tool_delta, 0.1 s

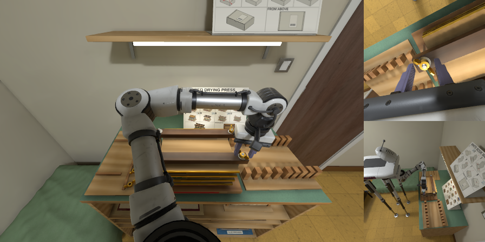R 236 402 301, 0 100 0, -98 0 21, 42. Base. Head 0 39. Camera 613, 0 63 78, 100 0 0

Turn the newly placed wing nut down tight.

R500500500500500500498
